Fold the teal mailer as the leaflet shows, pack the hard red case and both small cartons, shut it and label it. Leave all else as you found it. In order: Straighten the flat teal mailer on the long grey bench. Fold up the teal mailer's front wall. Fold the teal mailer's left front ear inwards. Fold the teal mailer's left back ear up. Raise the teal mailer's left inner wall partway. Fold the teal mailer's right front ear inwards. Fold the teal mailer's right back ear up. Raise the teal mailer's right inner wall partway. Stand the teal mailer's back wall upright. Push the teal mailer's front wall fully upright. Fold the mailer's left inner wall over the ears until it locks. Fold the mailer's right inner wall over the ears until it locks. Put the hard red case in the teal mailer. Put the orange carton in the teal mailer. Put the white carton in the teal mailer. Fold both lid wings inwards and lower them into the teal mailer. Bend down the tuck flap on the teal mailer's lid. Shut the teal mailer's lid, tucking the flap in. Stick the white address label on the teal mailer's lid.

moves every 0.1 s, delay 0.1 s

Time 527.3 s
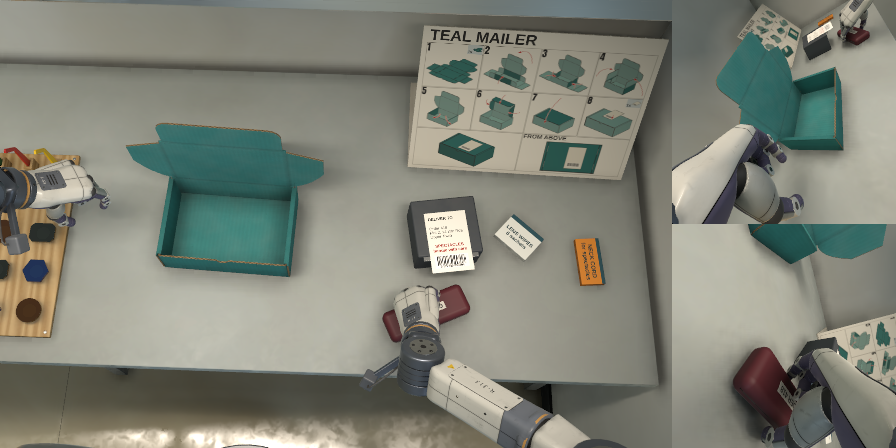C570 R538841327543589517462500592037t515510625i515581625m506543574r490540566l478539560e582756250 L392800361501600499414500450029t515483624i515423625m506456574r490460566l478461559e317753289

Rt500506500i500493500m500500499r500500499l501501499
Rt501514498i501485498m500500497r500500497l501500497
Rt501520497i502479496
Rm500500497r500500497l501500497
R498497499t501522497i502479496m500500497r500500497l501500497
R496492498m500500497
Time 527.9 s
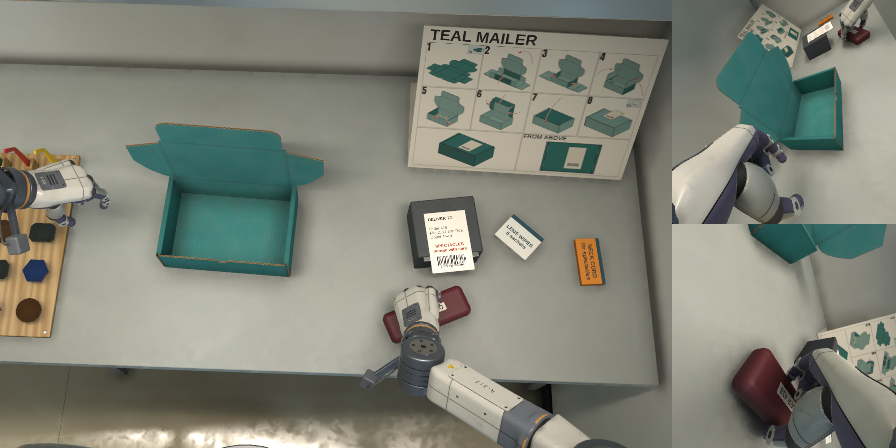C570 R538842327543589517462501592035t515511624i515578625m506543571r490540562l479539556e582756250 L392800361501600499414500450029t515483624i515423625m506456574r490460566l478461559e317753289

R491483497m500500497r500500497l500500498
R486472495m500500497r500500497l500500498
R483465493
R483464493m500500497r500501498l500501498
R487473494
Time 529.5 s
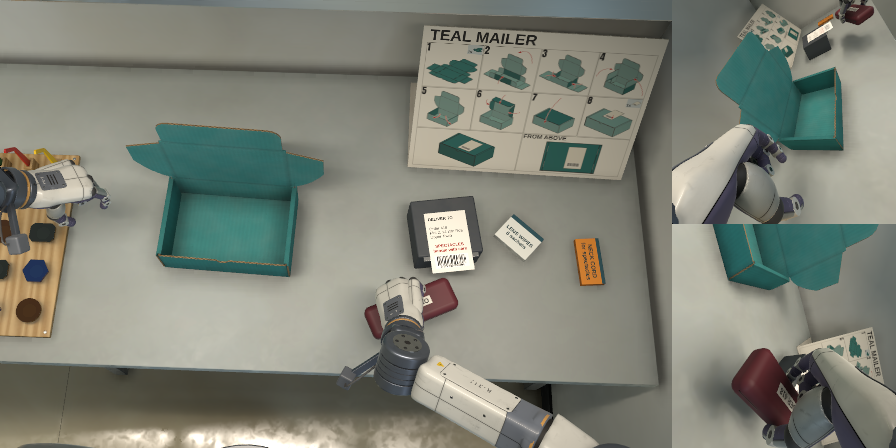C570 R528817325543589517463500593036t515511624i515578625m506545562r490542556l478542551e582751250 L392800361501600499414500450029t515483624i515423625m506456574r490460566l478461559e317753289

R453492526500507500500
R450498528500508499500 L500500501
R451499528500508499500
R450499527500508500500
R450500527500508500500e450520554
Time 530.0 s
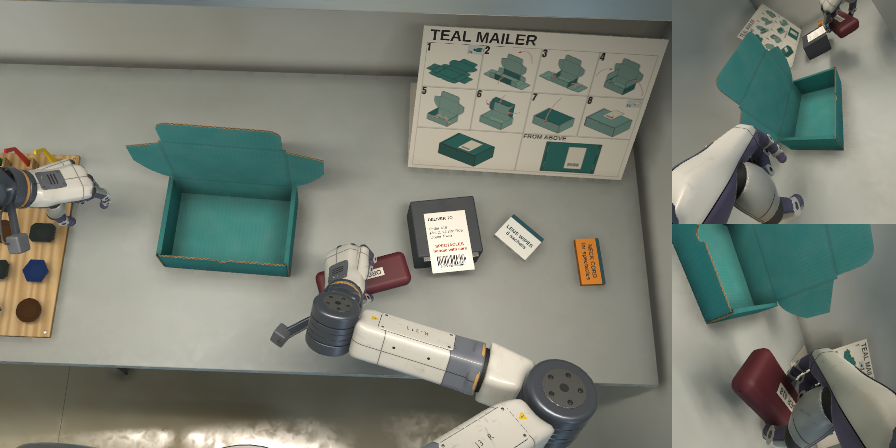C570 R505812337546588511475501597036t515511624i515578625m506545562r490542556l478542551e568765280 L392800361501600499414500450029t515483624i515423625m506456574r490460566l478461559e317753289

R450500527501508500500e447515549
R451500527501508500500e446511543
R451500526500508500500
R451499527500508500500
R451499527500508500500
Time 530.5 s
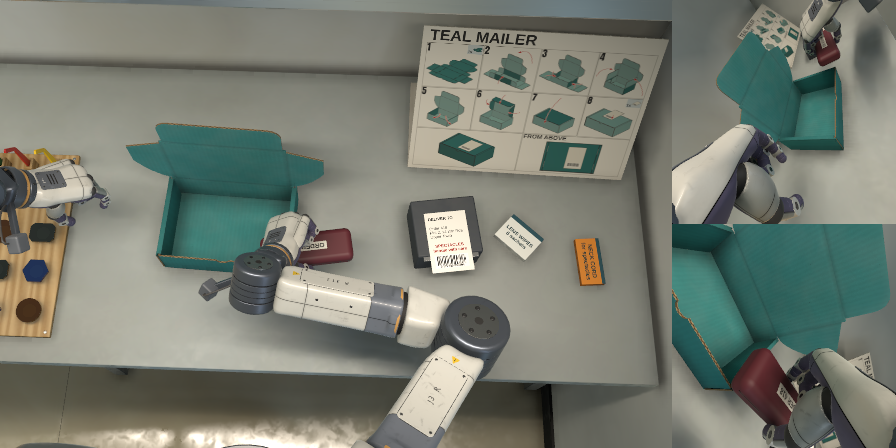C570 R479812352547588504490501600036t515511624i515578625m506545562r490542556l478542551e537774307 L392800361501600499414500450029t515483624i515423625m506456574r490460566l478461559e317753289

R451499527501508500500t500523497r500501500
R451500527501508500500e442498520
R452503526501507500500e442497516
R457515524500506500500e447500510
R464528520500505500500
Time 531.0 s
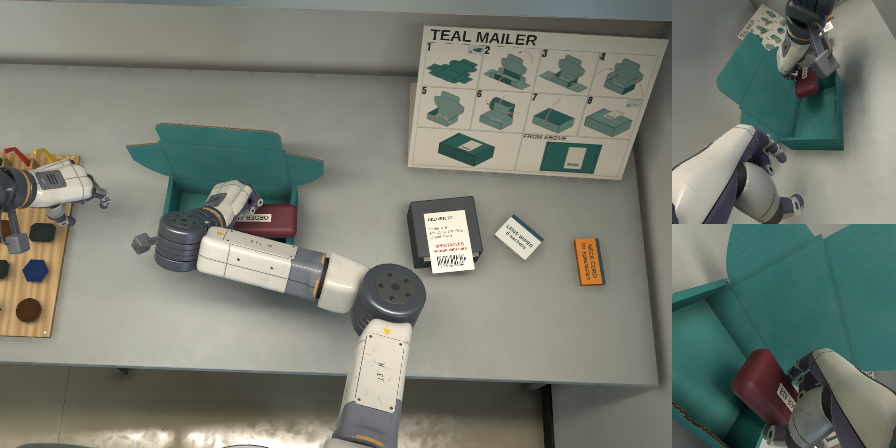C570 R457812363547588498503501600035t514511624i515578625m506545562r490543556l478542551e513774315 L392800361501600499414500450029t515483624i515423625m506456574r490460566l478461559e317753289

R478542513501504500500
R490549506
R499546501
R501535499
R501526499
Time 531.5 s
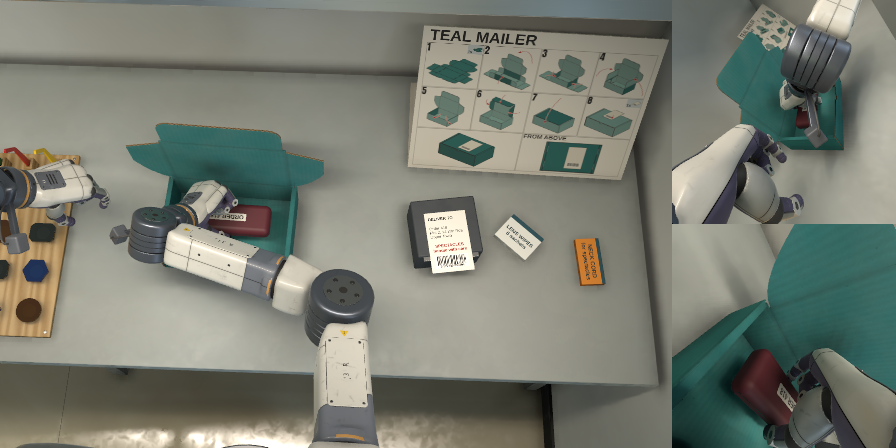C570 R447831369547588495509500600035t514511624i515578625m506545562r490543556l478542551e498780313 L392800361501600499414500450029t515483624i515423625m506456574r490460566l478461559e317753289

R500521500e499505496
R500514500
R500508500
R500504499
hold
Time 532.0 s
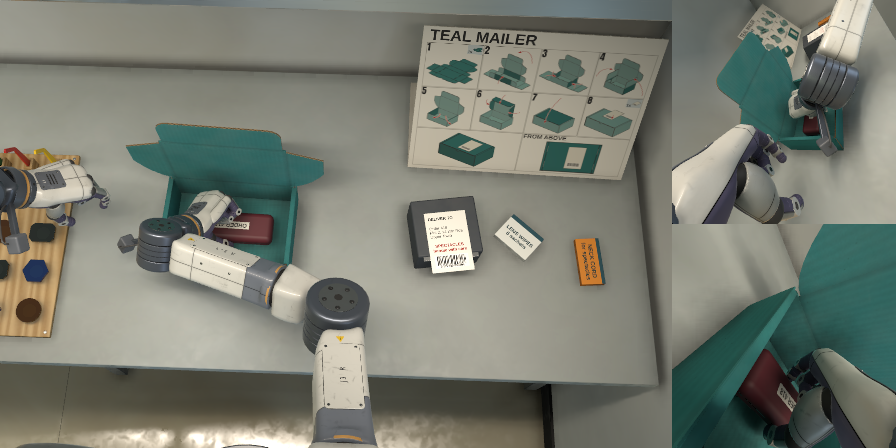C570 R447840369547588496508500600035t514511624i515578625m506545562r490543556l478542551e497784311 L392800361501600499414500450029t515483624i515423625m506456574r490460566l478461559e317753289

hold
hold
R500500501t501511499i501490499
Rt501500500i500499500
Rt500498500i500502500
Rt500496500i500504500
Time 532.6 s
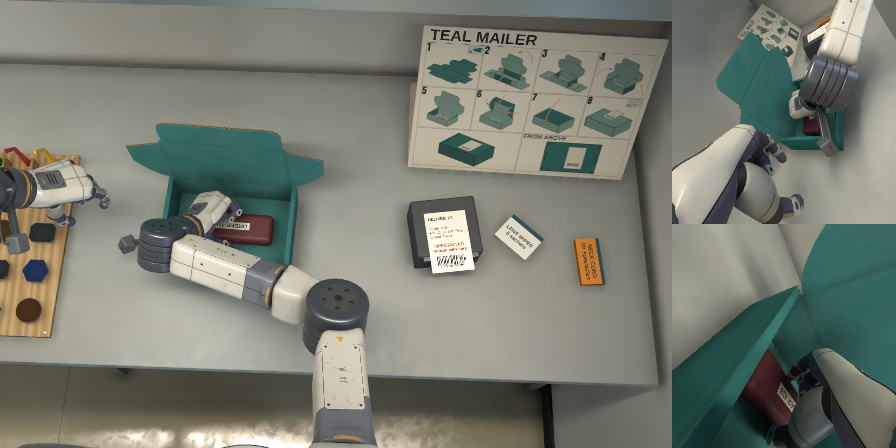C570 R447841369547588496508500600037t515510624i515579625m506545562r490543556l478542551e497784311 L392800361501600499414500450029t515483624i515423625m506456574r490460566l478461559e317753289

Rt499492500i500510500m500499503r500499502l500499501
Rt500492500i500510500m500499506r500498504l501498505
Rt500497500i500506500r500499503l500499504
Rm500500506r500499506l501498504
R500494500m500500506l500499504
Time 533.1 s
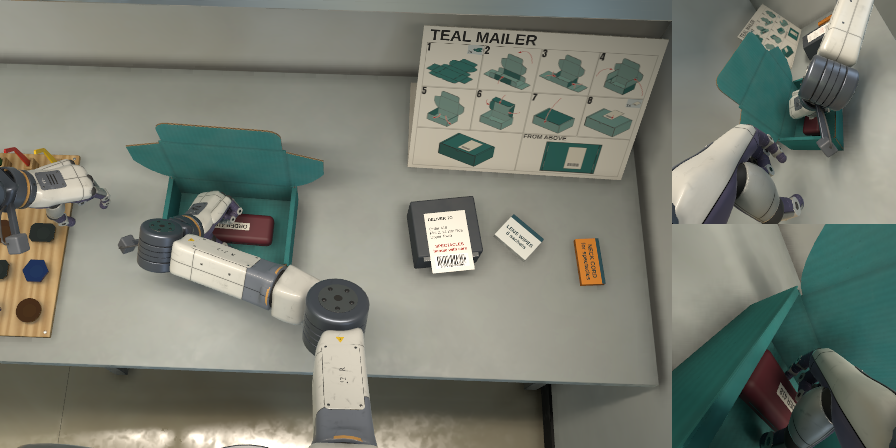C570 R447841369547588496508500600049t515503625i515590625m506544569r490541560l478540555e497784311 L392800361501600499414500450029t515483624i515423625m506456574r490460566l478461559e317753289

R500482500r500499505l501499504
R500469500m500499503
R500461499r500500502
R503456499t500504500i500495500m500500501l500500501
R507452500500502501500e511479510
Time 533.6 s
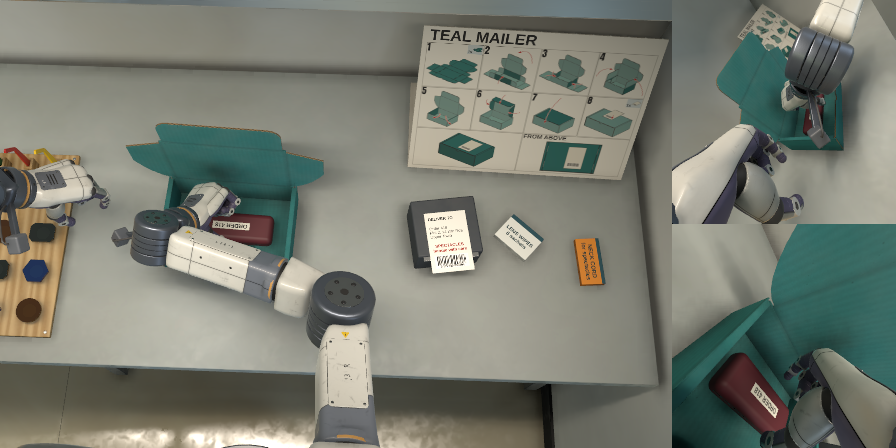C570 R447826369547588496508500600047t514504625i515589625m506543574r490540565l479539559e499779314 L392800361501600499414500450029t515483624i515423625m506456574r490460566l478461559e317753289

R519455499501505501500
R535463497502509502500i500497500
R549477495502511503500t501509500i501491500m500500498r500500499l500501499
R557489496503513504500t500502500i500497500m500499500r499500500l501500500
R559498495503514503500i500502500r500500501e546503488
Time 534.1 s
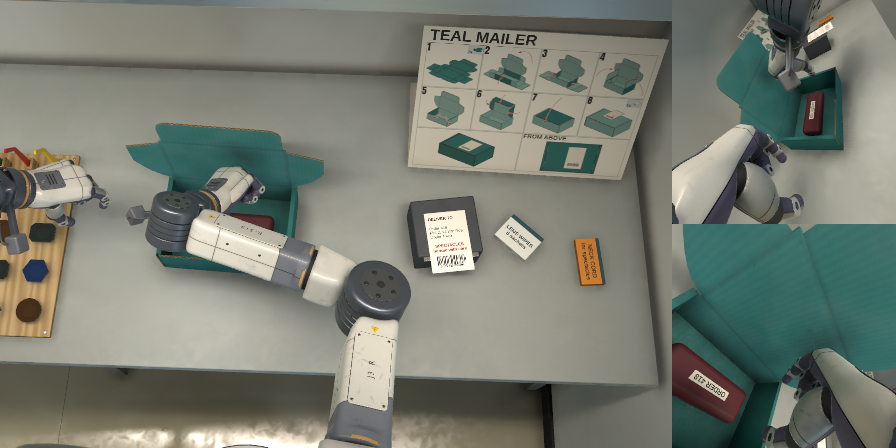C570 R461811367543590494520497598036t515511625i515580625m506544573r490541565l479539559e511774315 L392800361501600499414500450029t515483624i515423625m506456574r490460566l478461559e317753289

R560500495504515503500t500497500m500500501l500500501e546502486
R558500495504514503500
R559500495504514503500
R559500494503514503500
R560500494503514503500
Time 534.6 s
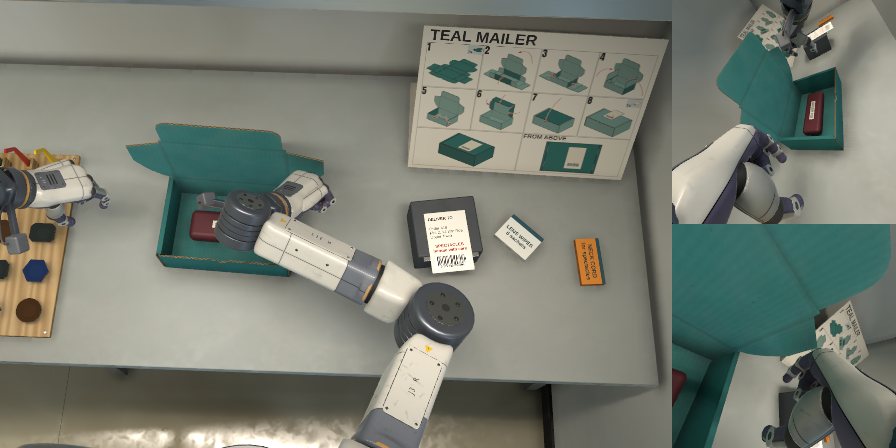C570 R493811365534593490545493589040t515509625i515584625m506544574r490541566l478539560e537776305 L392800361501600499414500450029t515483624i515423625m506456574r490460566l478461559e317753289

R559500495503514504500e538496476
R559500495504514504500e537494475
R559500495504515504500e534494475
R559500494504514503500e532495473
R559499495504514503500e529494473
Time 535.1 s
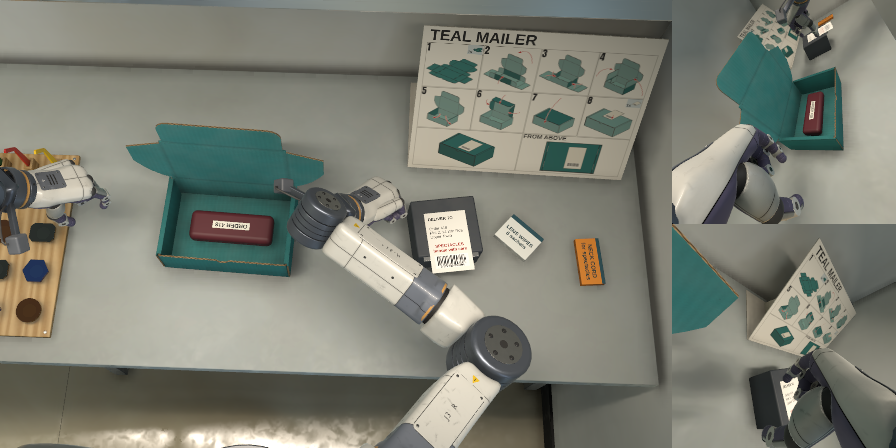C570 R522811362525596489566491574040t515509625i515584625m506544574r490541566l478539560e555774293 L392800361501600499414500450029t515483624i515423625m506456574r490460566l478461559e317753289

R559500494503514503500e527492473
R560500494503515503500e526491473
R559500494504514503500e524490474
R559499495504514504500
R558500494504514504500
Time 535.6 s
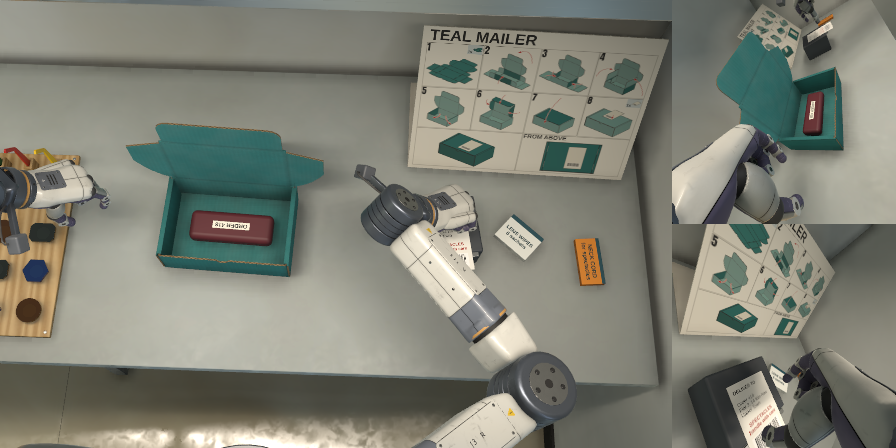C570 R551811359517598489582492556040t515509625i515584625m506544574r490541566l478539560e567769280 L392800361501600499414500450029t515483624i515423625m506456574r490460566l478461559e317753289

R559500494504514503500
R559500494504514503500
R559499494504514503500
R559499494504514504500e510489486
R559500494504514503500e509488487
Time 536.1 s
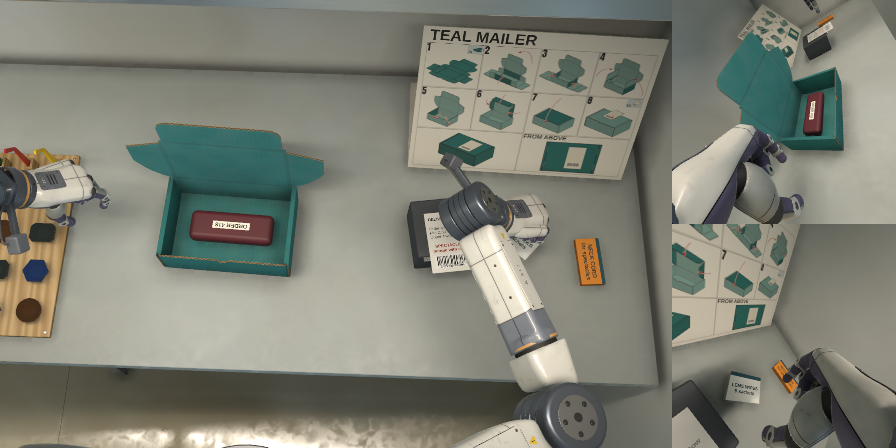C570 R577811357509599492593494536040t515509625i515584625m506544574r490541566l478539560e573766272 L392800361501600499414500450029t515483624i515423625m506456574r490460566l478461559e317753289

R560500494504514503500
R558502494504514503500
R559503494504514504500
R553513495504513503500
R546527495503511502500
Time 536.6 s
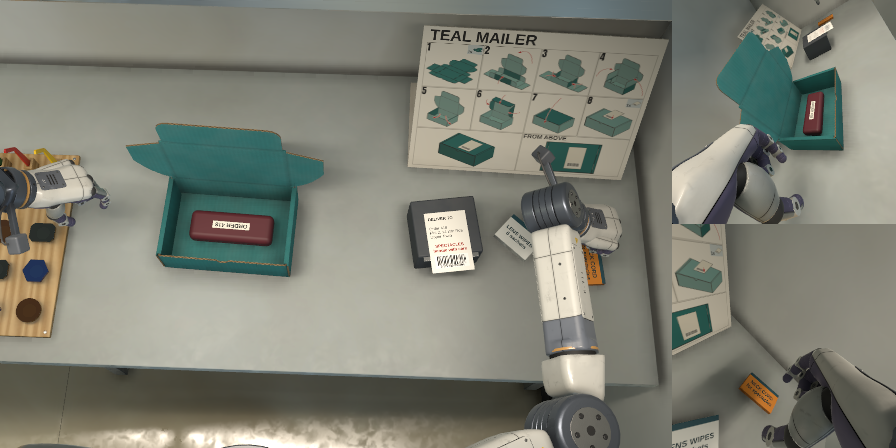C570 R606811354501600498599499513040t515509625i515584625m506544574r490541566l478539560e575762268 L392800361501600499414500450029t515483624i515423625m506456574r490460566l478461559e317753289

R531537497502507501500
R516536499
R504526500501501500500
hold
R499503500
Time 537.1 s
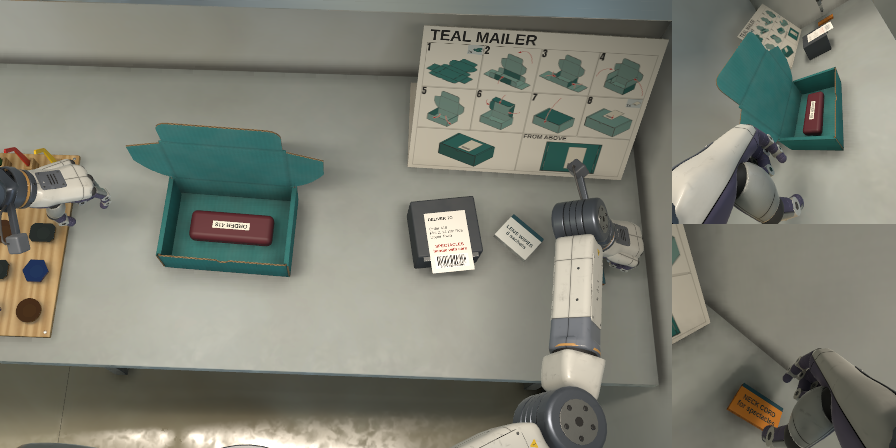C570 R617826353499600500600501504040t515509625i515584625m506544574r490541566l478539560e573767271 L392800361501600499414500450029t515483624i515423625m506456574r490460566l478461559e317753289

hold
hold
R500517501
R500533501
R500540500
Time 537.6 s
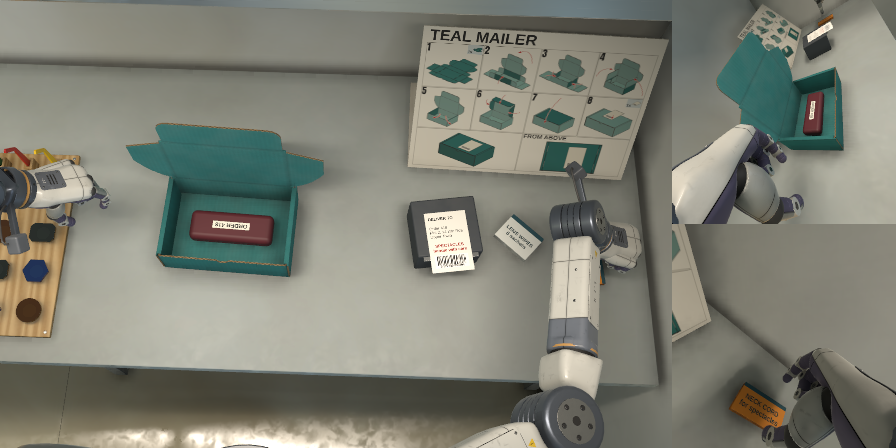C570 R617832353499600500600501504040t515509625i515584625m506544574r490541566l478539560e571770272 L392800361501600499414500450029t515483624i515423625m506456574r490460566l478461559e317753289

R500532500
R500521500
R500513500
R500506500
hold
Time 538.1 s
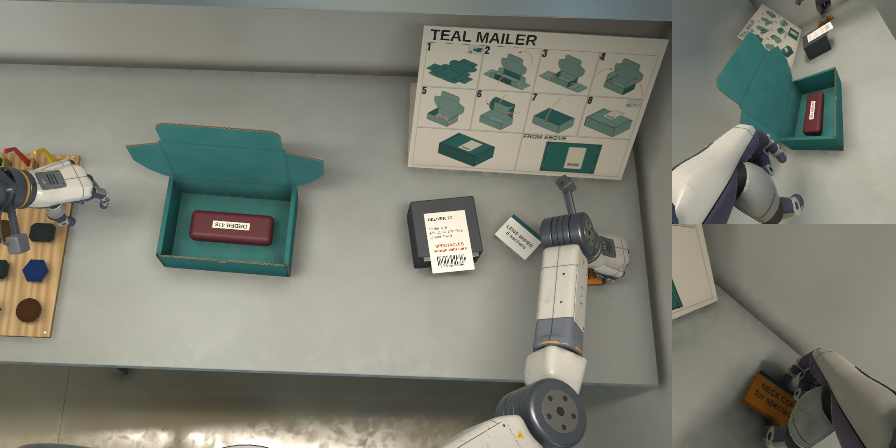C570 R617842353499600500600501504040t515509625i515584625m506544574r490541566l478539560e568774274 L392800361501600499414500450029t515483624i515423625m506456574r490460566l478461559e317753289

hold
R500500500t500506500i500494500
Rt500512500i500488500
Rt500512500i500488500
Rt500510500i500489500
Rt500498500i500499500
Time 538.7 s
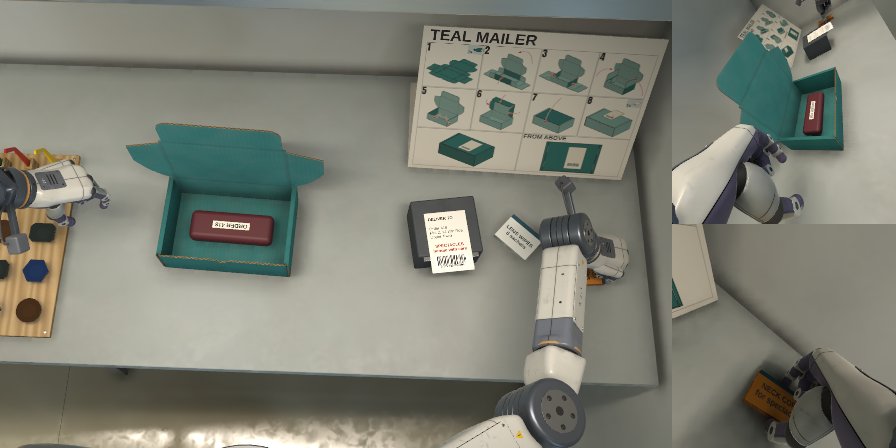C570 R617842353499600500600501504027t515518625i515576626m506544574r490541566l478539560e568774274 L392800361501600499414500450029t515483624i515423625m506456574r490460566l478461559e317753289

Rt501502499i501495499m500500499r500500499l500500499
Rt501506498i501491498m500500497r500500497l501500497
hold
R500499500t500510499i500491499m500500497r500500497
R500494500t500509499i501492499m500500497r500500497l501500497
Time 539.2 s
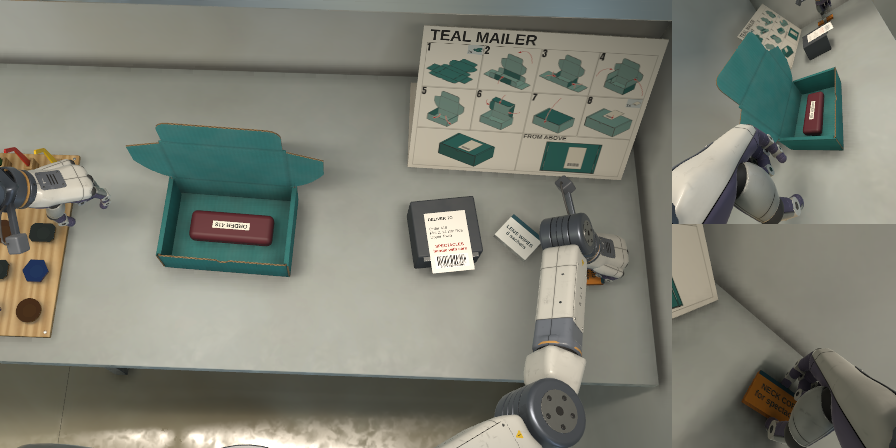C570 R617842353499600500600501504026t515518624i515573625m506544571r490541564l479539557e568774274 L392800361501600499414500450029t515483624i515423625m506456574r490460566l478461559e317753289

R500487500m500500497e505491498
R500475500m500500497r500500497
R501465500m500500497r499500497l500500498
R500460500
R500463500m500500497r500501497l500500498
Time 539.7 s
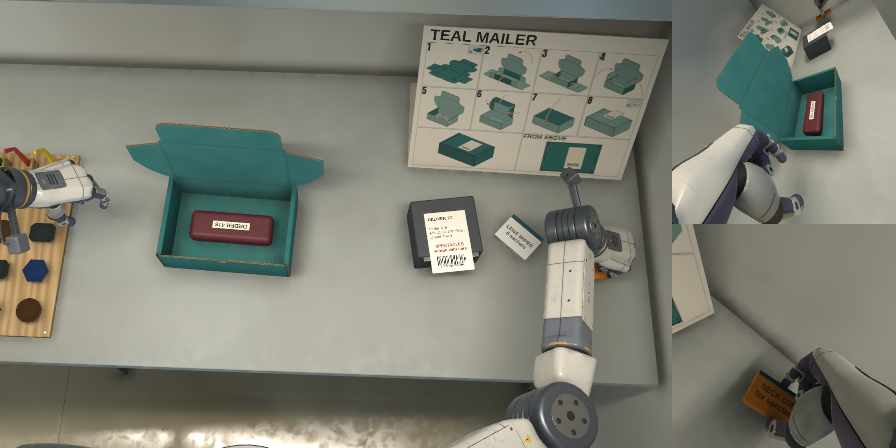C570 R617829353499600501600500504025t515518624i515574625m506544567r490540559l479539554e572768271 L392800361501600499414500450029t515483624i515423625m506456574r490460566l478461559e317753289

R500477500
R501490500
Rm500501498r499501498l500501499
hold
hold
R497487500
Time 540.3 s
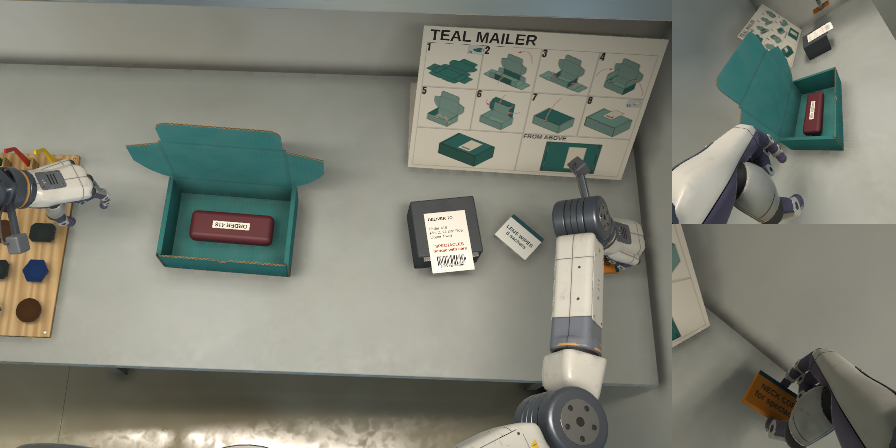C570 R617823353499600500600501504026t515518624i515574625m506545563r490542557l479540552e573766271 L392800361501600499414500450029t515483624i515423625m506456574r490460566l478461559e317753289

R492474501500498500500r500502499l500501499
R476468503500494500500
R460473503500489500500
R446484505500486500500
R442493505500484500500e505495492
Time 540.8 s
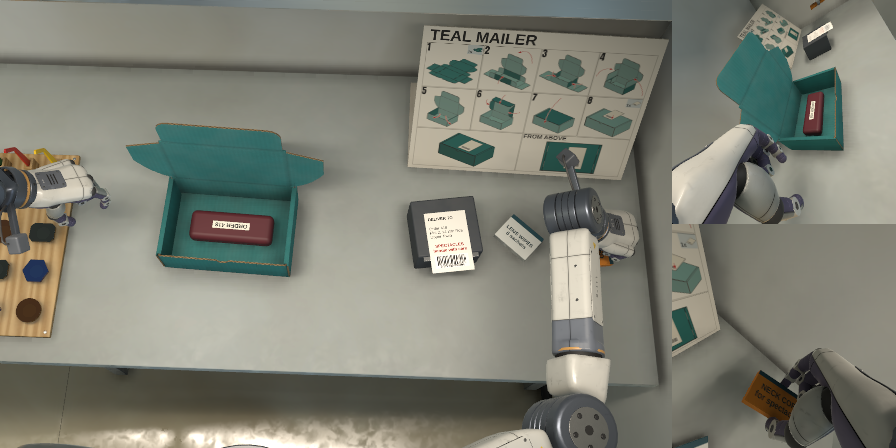C570 R608813354500600500599500511026t515518624i515574625m506545563r490543556l478541551e575763267 L392800361501600499414500450029t515483624i515423625m506456574r490460566l478461559e317753289

R440500506499484500500
R441500506499484500500
R440501506500484501500
R440501506500484501500
R440500506500484501500
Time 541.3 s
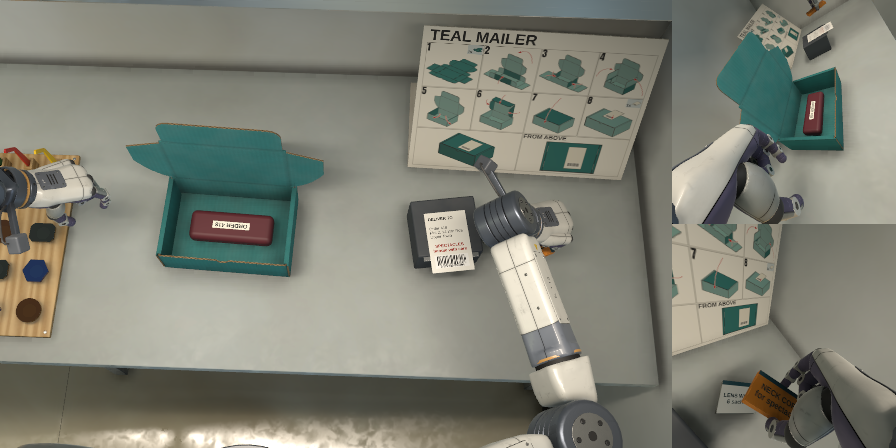C570 R580812357500600500593500537026t515518624i515574625m506545563r490543555l478541551e576763266 L392800361501600499414500450029t515483624i515423625m506456574r490460566l478461559e317753289

R440500506500484501500
R441500506500484501500
R441501506500484500500e490509516
R441500505500484500500e488509518
R441500505500485500500e486510520
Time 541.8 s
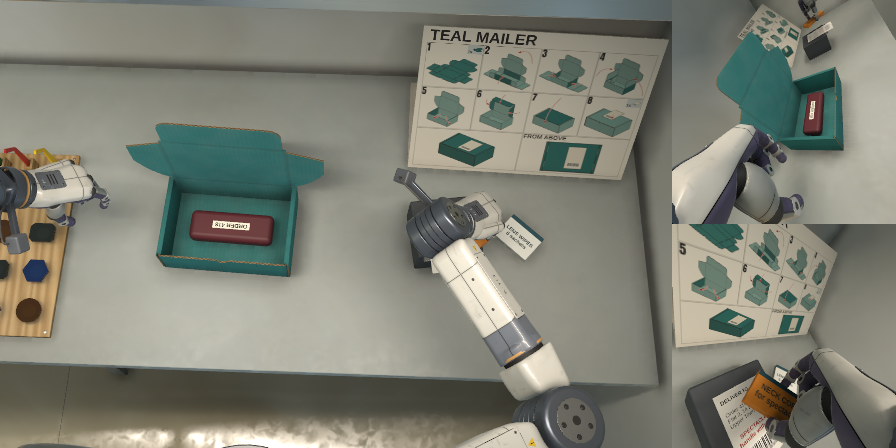C570 R547812360500600500578500563026t515518624i515574625m506545563r490543555l478541551e571769273 L392800361501600499414500450029t515483624i515423625m506456574r490460566l478461559e317753289

R440500506499484501500e483511522
R440500506500484500500e481511524
R440500506500484500500
R440500505500484500500
R441500506500484501500
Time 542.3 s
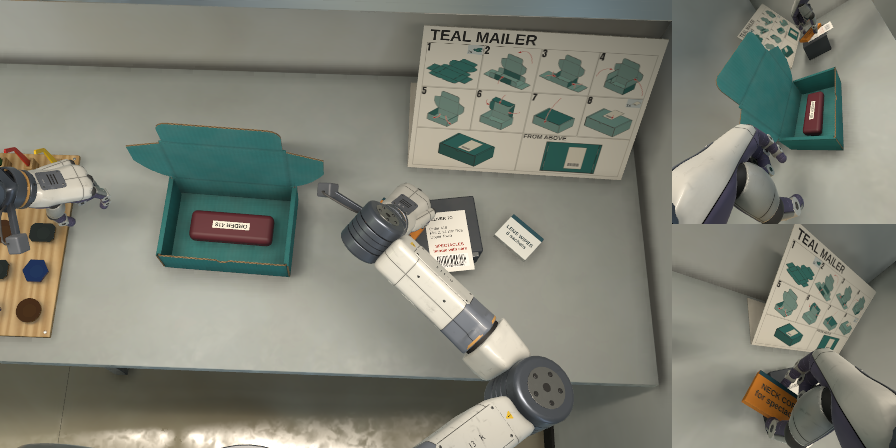C570 R518812362500600500558500581026t515518624i515574625m506545563r490543555l478541551e561775285 L392800361501600499414500450029t515483624i515423625m506456574r490460566l478461559e317753289

R441500506500484501500
R441501506500485501500e472507525
R441500506500485500500e470504526
R440500506500484500500e469504525
R440500505500484500500e467505523
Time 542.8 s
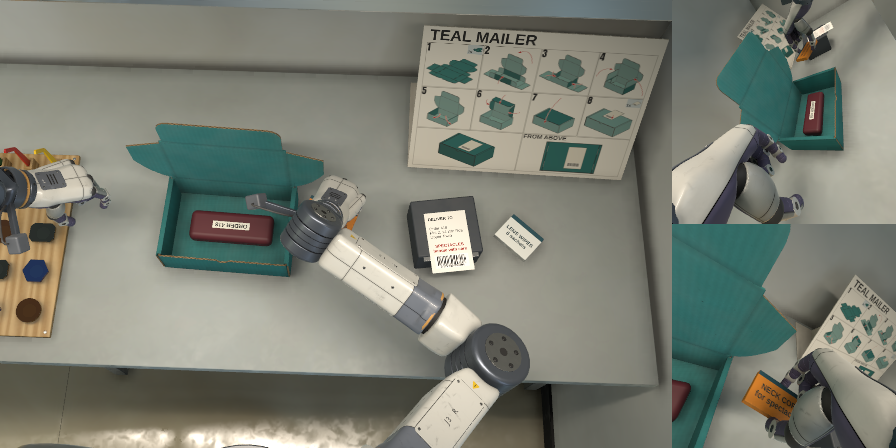C570 R489812365500600499535501594026t515518624i515574625m506545563r490543555l478541551e547778297 L392800361501600499414500450029t515483624i515423625m506456574r490460566l478461559e317753289

R441502505500484500500e466505521
R444508505500485500500e466505518
R454524505500488501500e472510510
R467538503500491501500
R483542501
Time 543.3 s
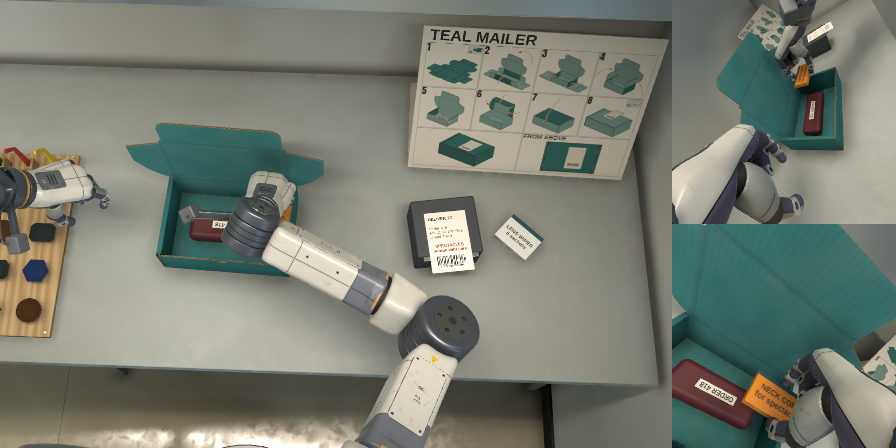C570 R464815368500600499512501599026t515518624i515574625m506545563r490543555l478541551e534781304 L392800361501600499414500450029t515483624i515423625m506456574r490460566l478461559e317753289

R494535500501498500500t502508499
R500527500
R501520500
R500514500
R500510500
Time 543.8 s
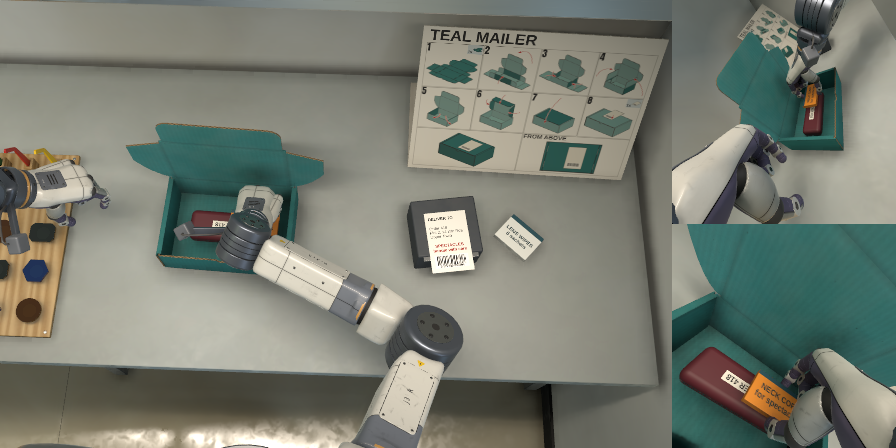C570 R459832368500600500508500600026t516518624i515574625m506545563r490543555l478541551e530788301 L392800361501600499414500450029t515483624i515423625m506456574r490460566l478461559e317753289

hold
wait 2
Rt499506499i500494499
Rt500502500i500498500
Rt500499500i500501500
Rt500497500i500503500
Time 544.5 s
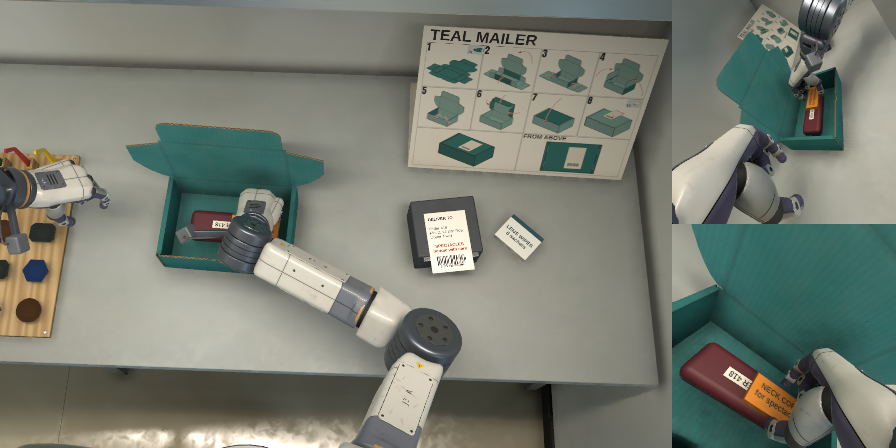C570 R459834368500600500508500600027t516517624i515574626m506545563r490543555l478541551e530788301 L392800361501600499414500450029t515483624i515423625m506456574r490460566l478461559e317753289

Rt500495500i500505500
Rt500491500i500510500m500499505r500498504l500500503
Rt499494500i500508500m500498507l500499503
Ri500504500m500499509r500498507l501498506
Rm500500506r500499503l501499503
Rm500501504
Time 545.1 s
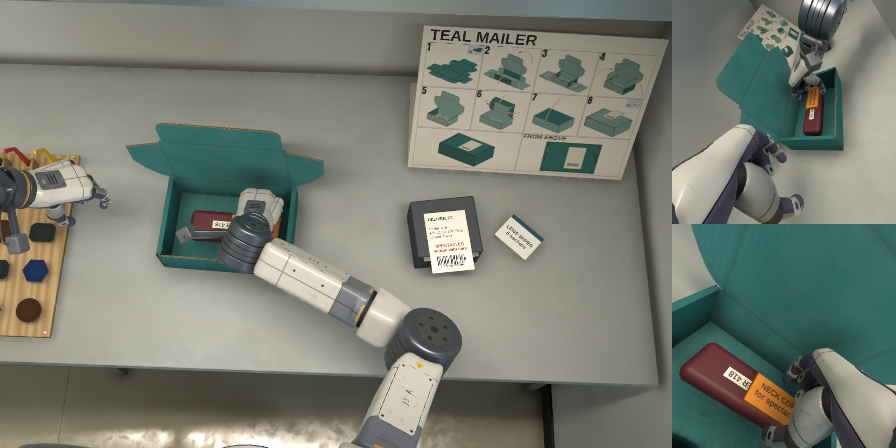C570 R459834368500600500508500600039t515510624i515584625m506543570r490541560l478540554e530788301 L392800361501600499414500450029t515483624i515423625m506456574r490460566l478461559e317753289

R500498500r500500502l500500502
R500488500l500500503
R500476500m500500501l500500502e503489507
R500464500r500500502l500500502e503484510
R501459499t500494500i500507500r500500502e504483510
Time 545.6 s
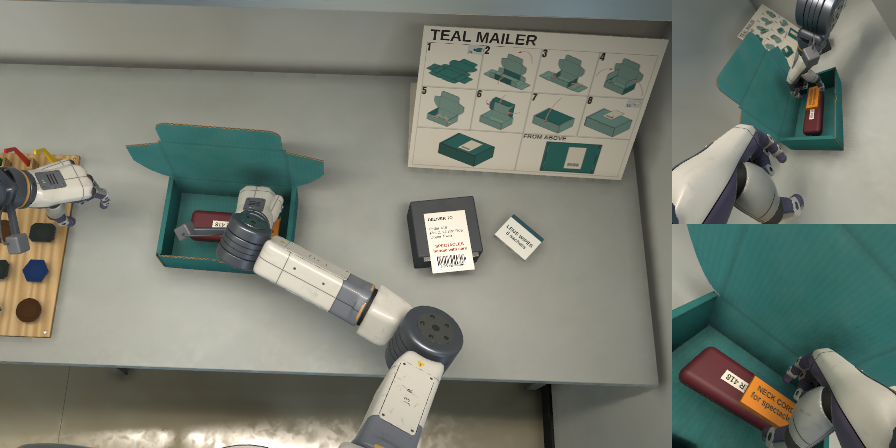C570 R459828368500600500508500600039t515509624i515583626m506544574r490541564l478540558e531785303 L392800361501600499414500450029t515483624i515423625m506456574r490460566l478461559e317753289

R511458499500502500500t500493500i500508500l501500501e509484506
R523463498500504500500r500499501e517485500
R539475496499506500500e527488492
R549487494499508500500e534492484
R557496494500509500500l500499500e539494477
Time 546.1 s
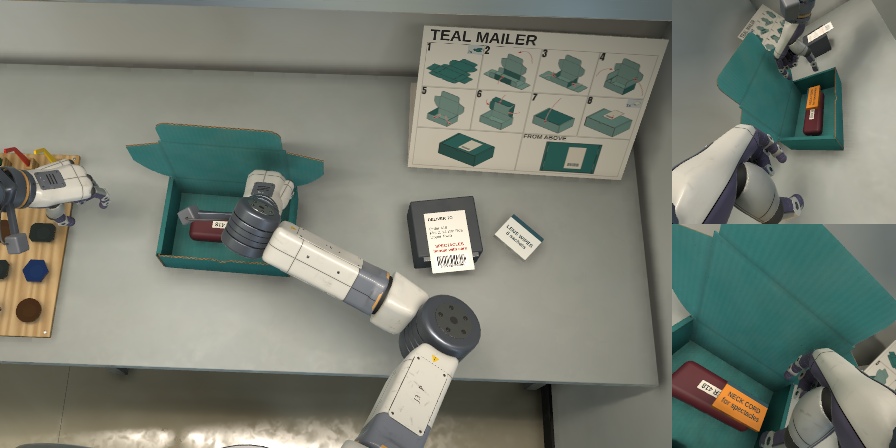C570 R467811367500600500512500599050t515503624i515591626m506544574r490540566l479540559e537779303 L392800361501600499414500450029t515483624i515423625m506456574r490460566l478461559e317753289

R557499494500509500500
R556500494500509500500
R556500494500509500500
R557501496500509500500
R557500497499509500500e530487473
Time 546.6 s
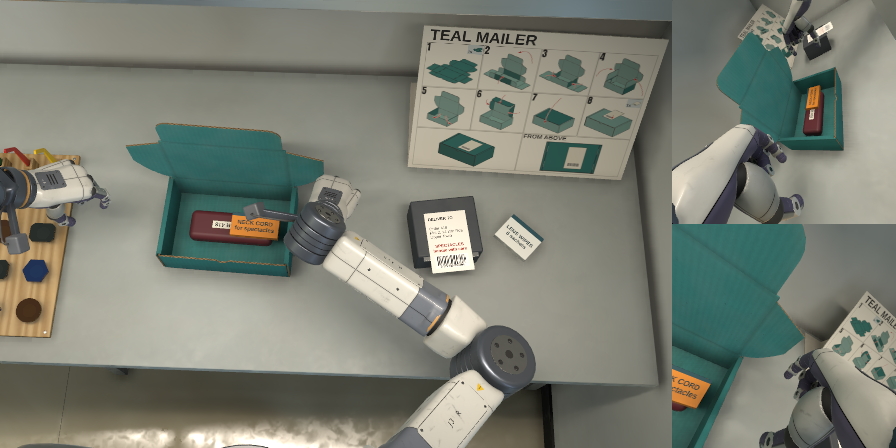C570 R498810364500600500529500596050t515502624i515591626m506544574r490540566l479539559e558775288 L392800361501600499414500450029t515483624i515423625m506456574r490460566l478461559e317753289

R557500498499509500500e527486474
R557499500500509500500e525485474
R557501500500509500500
R557501501500509500500
R557500501500509499500
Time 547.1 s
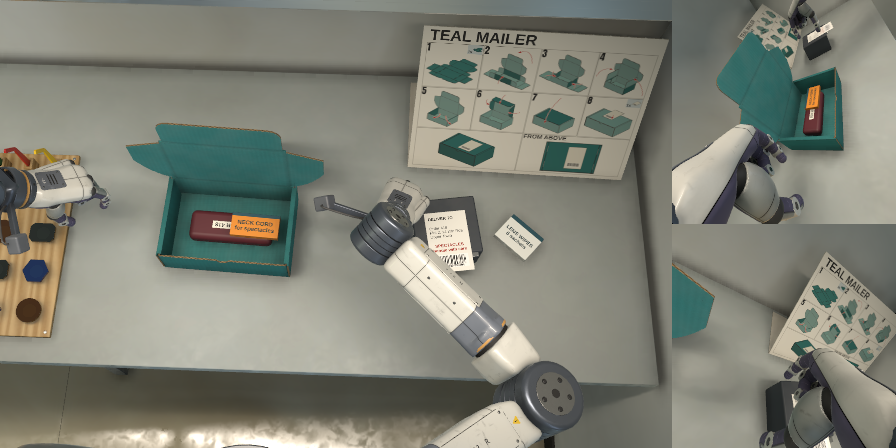C570 R526811363499600500543501590050t515502624i515591626m506544574r490540566l479539559e570769275 L392800361501600499414500450029t515483624i515423625m506456574r490460566l478461559e317753289

R556500502500509499500
R557500502500509500500
R558500502500509500500
R557500501500509500500
R557501501500509499500e508488488
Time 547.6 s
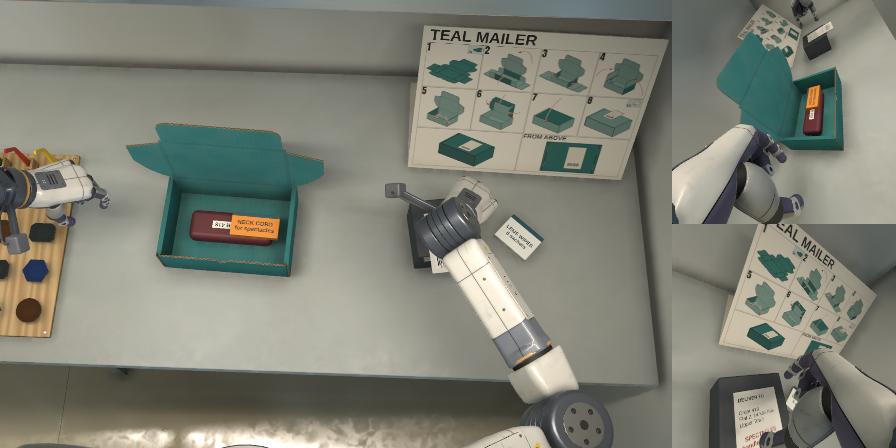C570 R551810364499600499555501583050t515502624i515591626m506544574r490540566l479539559e575764268 L392800361501600499414500450029t515483624i515423625m506456574r490460566l478461559e317753289

R557503501500509500500
R555507502501509500500
R547520501500508500500
R537532501500506499500
R522537501500503499500
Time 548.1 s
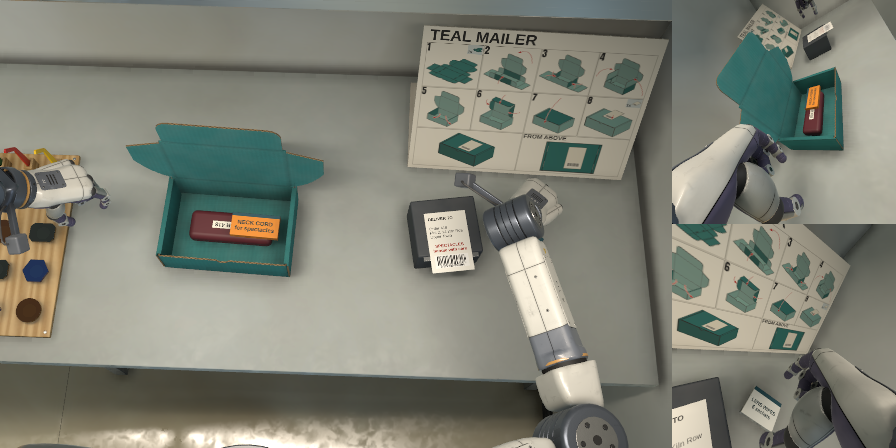C570 R578814365499600500567501574050t515502624i515591626m506544574r490540566l479539559e577761264 L392800361501600499414500450029t515483624i515423625m506456574r490460566l478461559e317753289

R510531500
R501518500
hold
hold
hold
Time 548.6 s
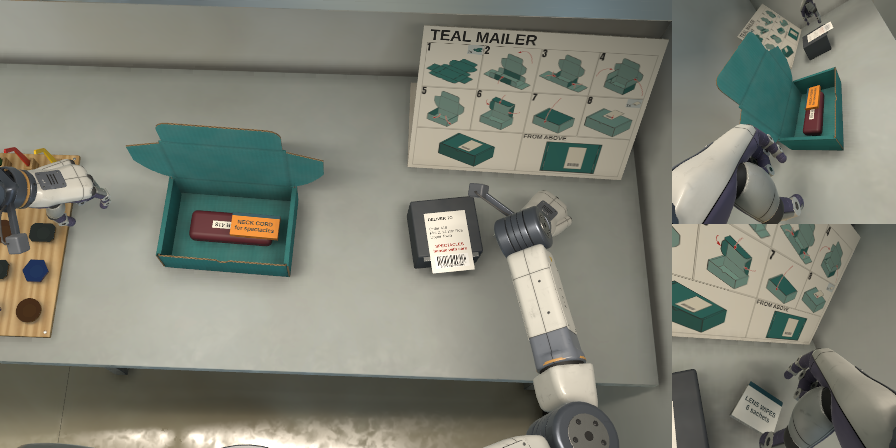C570 R584826365500600500569501572050t515502624i515591626m506544574r490540566l479539559e576765264 L392800361501600499414500450029t515483624i515423625m506456574r490460566l478461559e317753289

R500517500
R500533500
R500540500
R500531500
R500521500
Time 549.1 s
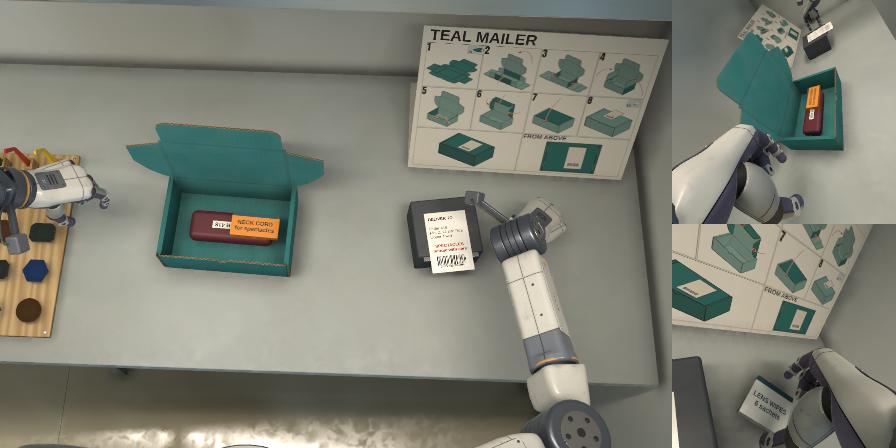C570 R584837365500600500569501572050t515502624i515591626m506544574r490540566l479539559e573770266 L392800361501600499414500450029t515483624i515423625m506456574r490460566l478461559e317753289

R500513500
R500506500
hold
hold
Rt500506500i500495500
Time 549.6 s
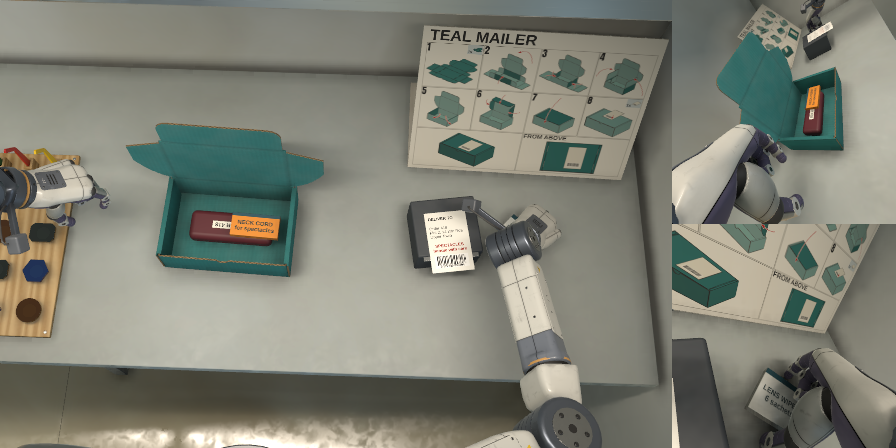C570 R584842365500600500569500572050t515502624i515591626m506544574r490540566l479539559e573772266 L392800361501600499414500450029t515483624i515423625m506456574r490460566l478461559e317753289

Rt500512500i500489500
Rt500512500i500489500
Rt500511500i500489500
Rt500501500i500498500
Rt501505500i501494500m500500497r500501498l500501498
R500499500t501506499i501493499r500500497l501500497
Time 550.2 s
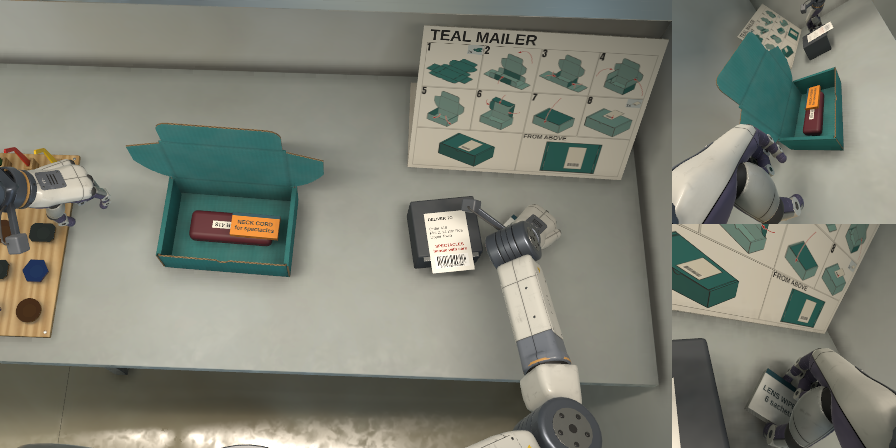C570 R584842365500600500569500572036t515512625i515582626m506544574r490540565l479539559e573772266 L392800361501600499414500450029t515483624i515423625m506456574r490460566l478461559e317753289

R500494500t501509499i501491499m500500497l501501497
R500487500t500509499m500500497r500500497l501501497
R500475500t500510499i501491499m500500497r500500497e506487498
R500465500m500500497l500500498e508483497
R500460501m500500497r500500497l500500498
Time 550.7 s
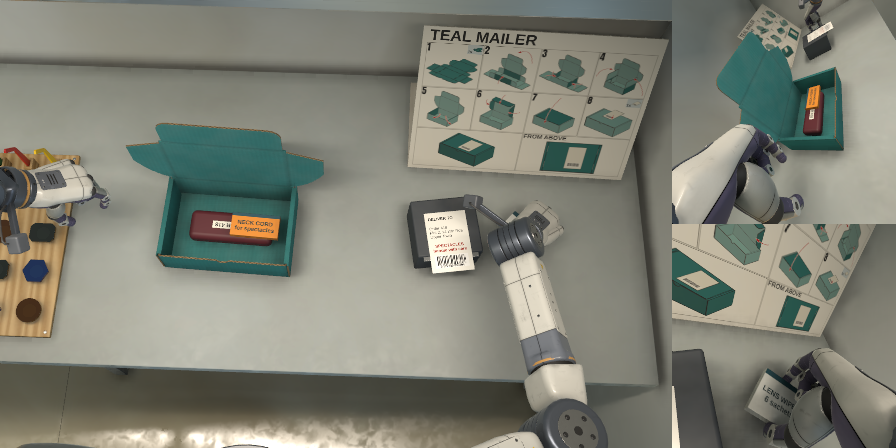C570 R584833365500600500569500572034t515513624i516581625m506544569r490540561l479540555e575768265 L392800361501600499414500450029t515483624i515423625m506456574r490460566l478461559e317753289

R500463500
R500476500m500500497r500501497l500501498
hold
R500500500m500500497l500501498
Rm500501498r500501499
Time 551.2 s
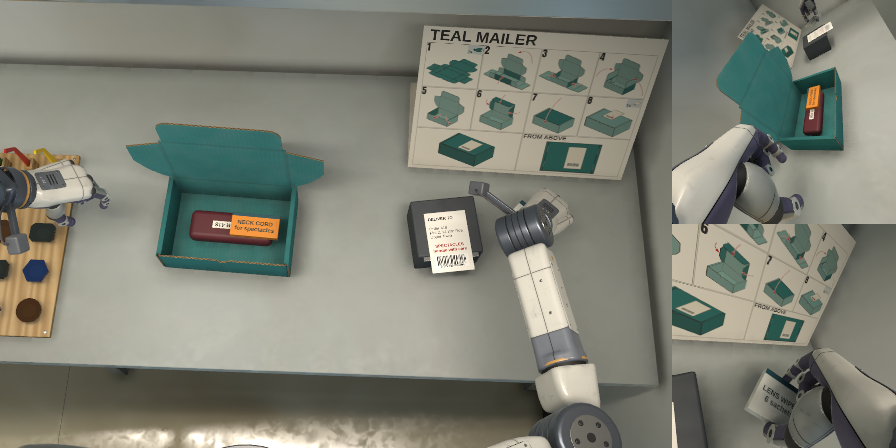C570 R584823365500600500569500572034t515513624i516581625m506544565r490541558l478541552e576764264 L392800361501600499414500450029t515483624i515423625m506456574r490460566l478461559e317753289

hold
R498493500
R496480500m500500499r499501499
R485471500500498500500
R468471499500496500500
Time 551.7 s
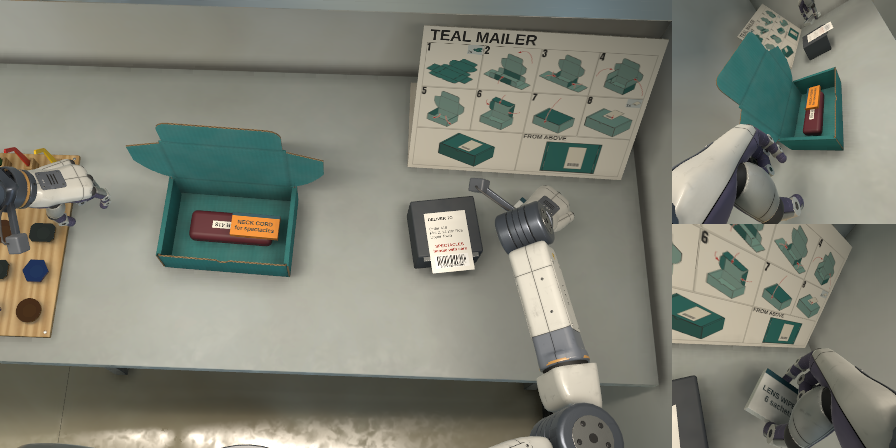C570 R583819365500600500569500572035t515513624i516581625m506545563r490542557l478541551e577763264 L392800361501600499414500450029t515483624i515423625m506456574r490460566l478461559e317753289

R451479499500494500500
R443488499500493500500
R441497499500492500500
R440500499500491500500e493507512
R440501498499491501500e491508515
